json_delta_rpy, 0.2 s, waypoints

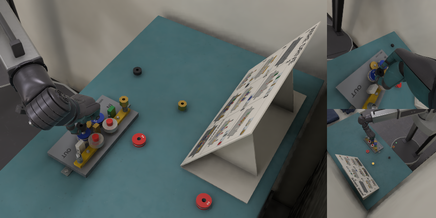R 668 -91 72, 0 0 -100, -39 92 0, 5, tips 15 29 121, 15 66 123, 7 33 70, -8 29 65, -17 31 57. Base. Camera 1230 -417 890, -41 48 -77, 75 66 1

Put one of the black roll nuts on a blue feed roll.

{"arm": {"position": {"x": 0.5, "y": 0.0, "z": -5.2}, "grip": 0.00, "thumb": {"thumb_x": 1.0, "thumb_y": 10.3, "thumb_z": -3.0}, "index": {"index_x": 1.0, "index_y": -10.6, "index_z": -2.1}, "middle": {"middle_x": -0.1, "middle_y": 0.0, "middle_z": -0.1}, "ring": {"ring_x": -0.4, "ring_y": 0.3, "ring_z": -1.2}, "little": {"little_x": 0.6, "little_y": 0.0, "little_z": 0.7}}, "base": {"forward": 0.1, "left": 0.1, "turn_left": 0.0}}
